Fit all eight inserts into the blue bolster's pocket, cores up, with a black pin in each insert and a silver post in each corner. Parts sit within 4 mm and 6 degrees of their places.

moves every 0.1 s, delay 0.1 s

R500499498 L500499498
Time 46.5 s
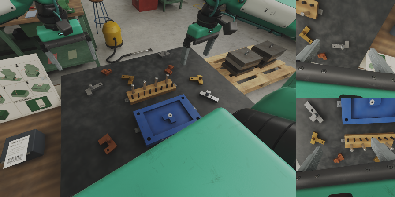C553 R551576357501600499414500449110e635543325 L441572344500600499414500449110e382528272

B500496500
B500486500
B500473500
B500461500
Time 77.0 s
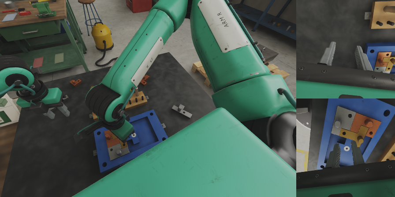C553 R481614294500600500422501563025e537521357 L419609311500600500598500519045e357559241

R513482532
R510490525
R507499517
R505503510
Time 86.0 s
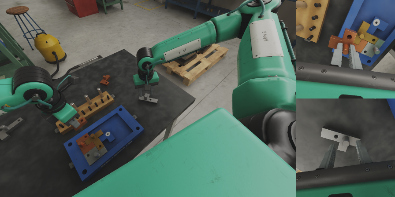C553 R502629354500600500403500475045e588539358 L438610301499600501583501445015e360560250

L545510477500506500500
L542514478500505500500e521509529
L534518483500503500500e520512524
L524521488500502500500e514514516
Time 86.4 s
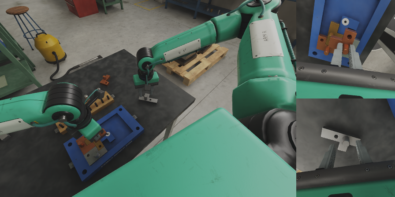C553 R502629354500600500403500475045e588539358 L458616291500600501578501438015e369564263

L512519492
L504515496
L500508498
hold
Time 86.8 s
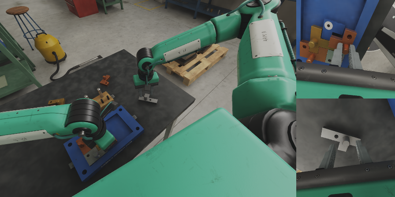C553 R502630354500600500403500475045e588539358 L465625288500600500577501436015e374570268

hold
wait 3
L499499498
L498499498
hold
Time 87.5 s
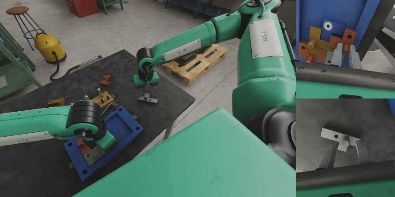C553 R502630354500600500403500475045e588539358 L465625288500600500577500436015e374570267

hold
hold
L501499499
L501501500
L501502500
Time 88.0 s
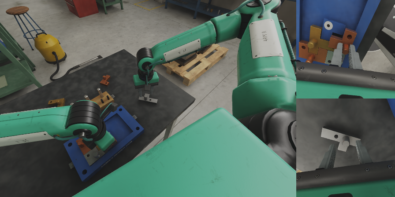C553 R502630354500600500403500475045e588539358 L464626288500600500577500436015e374570267

L501502499
L501502499
L500502499
hold
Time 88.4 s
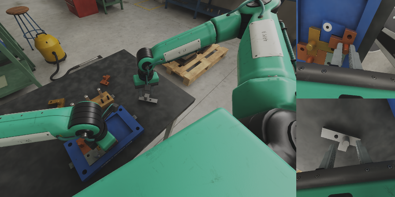C553 R502630354500600500403500475045e588539358 L465627288500600500577500436015e374571267

L499500498
L499501498
L499501498
L499500499
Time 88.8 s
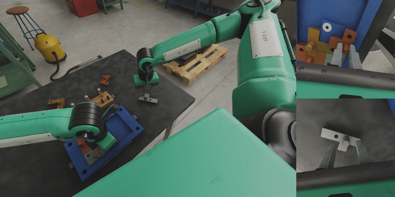C553 R502630354500600500403500475045e588539358 L465628288500600500577500436015e374572267

hold
L500500499
L500501499
L500502499
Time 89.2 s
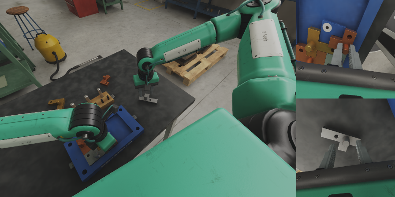C553 R502630354500600500403500475045e588539358 L465629288500600500577500436015e374572267

L500503498
L500503498
L500503499
hold
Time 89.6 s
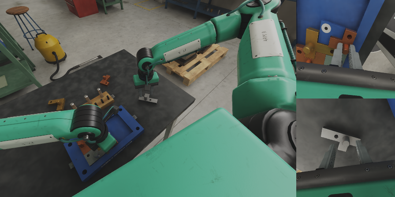C553 R502630354500600500403500475045e588539358 L465631288500600500577500436015e374574267

hold
hold
L499500499500500500510
L499500499500500500508
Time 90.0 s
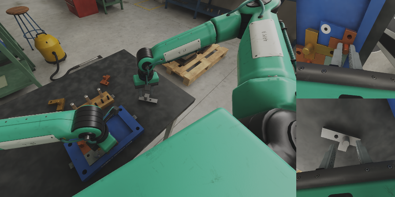C553 R502630354500600500403500475045e588539358 L465631288500600500577500436015e374574267

hold
L500499498
R500502499 L500494498
R500508499 L500484499
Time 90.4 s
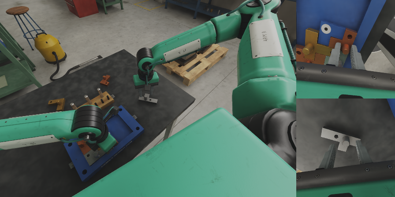C553 R502630354500600500403500475045e588539358 L464632288500600500577500436023e374574266

R500512499 L498478500500500500522
R499513499 L496478502
R499511499500500500484 L488481508500499500500
R500508498 L476484516500497500500
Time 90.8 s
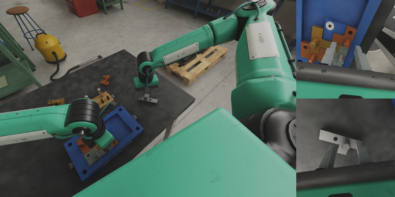C553 R502635354500600500403500475045e587542359 L464624288500600500577500436045e373569267

R500505498 L467488522500496500500
R499503498 L462491527501495500500
R500501499500500500471 L459494529500494500500
L458495530500494500500
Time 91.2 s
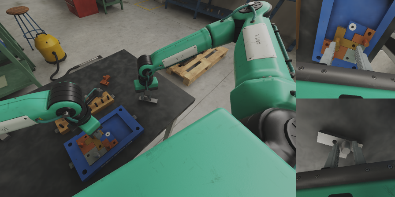C553 R502638354500600500403500475029e586543360 L450618298500600500581500441045e366565259

L458496530501494500500e489493483
L458497530501494500500
R499495499 L459498529500494500500
R499487498500501500500 L459499529500494500500
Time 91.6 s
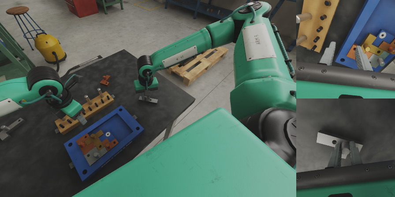C553 R502638354500600500403500475020e586544360 L432617312500600500586500449045e361562251

R493479493500506500500 L459499529501494501500
R484476485500515500500 L459499529501494501500
R477479479500524500500e474488505 L459501529501494500500
R474484477500529500500e470489506 L458504530501494500500
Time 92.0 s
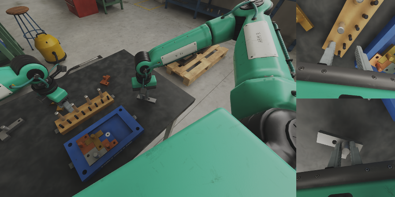C553 R498631351500600500401500487019e584541360 L413617326500600500590500457045e360562249

R473487477500532500500e466492505 L460506529500495501500
R474488477500533500500e465493504 L462508528500495501500
R475488477499533500500e467493503 L467512524501495501500
R474488477499533500500 L475516518
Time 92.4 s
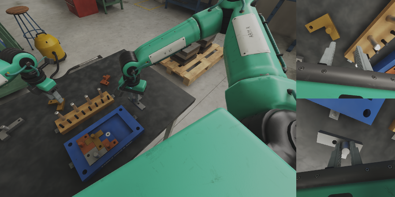C553 R487626341500600500406500534019e571536362 L395620339501600499594499465045e362562252

R474489477500533500500 L484518511501499500500
R474489476500534500500 L493517505
R474488476500534500500 L499512501
R474488476500534501500e465492496
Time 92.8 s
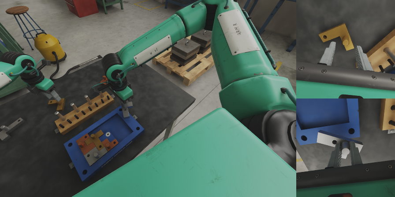C553 R475622331501600500435500576019e556533362 L387627345501600500595499468045e364566254

R475489477500533501500e467492495
R475489477499533500500e467493494
R474491477499533500500e465493492
R474494477500533500500e465494491
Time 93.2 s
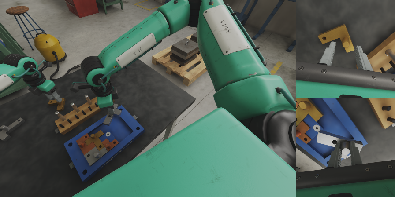C553 R463617321500600500482500598019e541529360 L387629345500600500595500468045e364567254

R478503480500530500500e468500492
R483514484500525500500e472508494 L501499499
R490520490500516500500e480512497
R497519496500508501500e489512499
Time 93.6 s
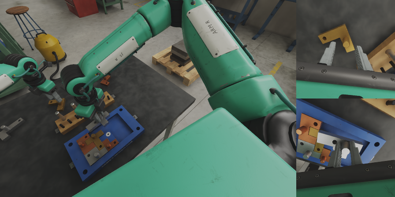C553 R453620313501600500527500596019e527529357 L387629346500600501595500468045e365567255

R501512499e497509501
R502503499e500505501
Re501502501
hold
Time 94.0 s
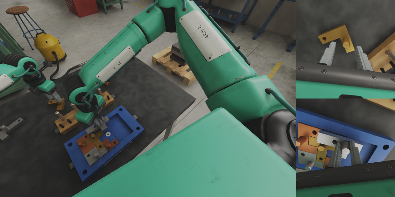C553 R452626312500600500533500594019e524532356 L387629345500600500595500468045e364567254

hold
hold
hold
R502498500 L503498500
hold
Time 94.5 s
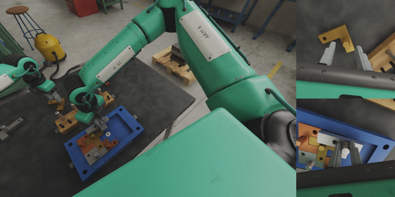C553 R452626312500600500533500594019e524532357 L387629345501600500595500468045e364567254

L502499500
hold
L501499499
hold
R501499499499500499500
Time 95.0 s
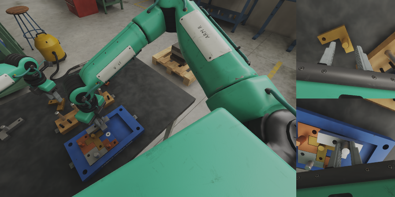C553 R452626312500600500533500594019e524532357 L388629346501600500595500467045e365567255

R501501499
R500502499500501499500
R500502499
R501501499
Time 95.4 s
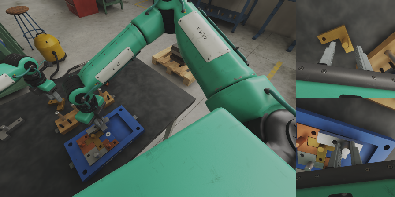C553 R452627312502600500534500594019e523533357 L388629346500600500595500468045e365567255

R502500499
R502500498
R501500498
R501500498
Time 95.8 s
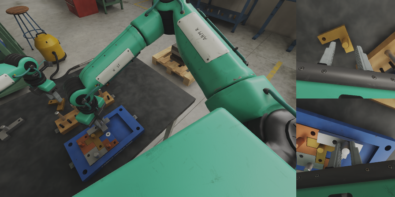C553 R452629312502600500534500594019e523534357 L388629346500600500595500468045e365567255

R501500499
hold
R501498499
R501498499
R502498500
R501498500
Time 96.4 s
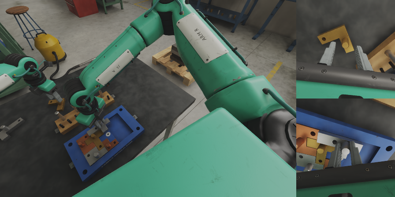C553 R452629311502600500534500594019e522534357 L388629346500600500595500468045e365567255

R500498500
R500499499
R501501499
R501503499
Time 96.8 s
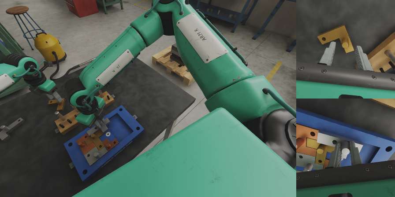C553 R452630312502600500534500594019e522535357 L388629346500600500595500468045e365567255

R501503499
R501502499
R501501499
R501500499
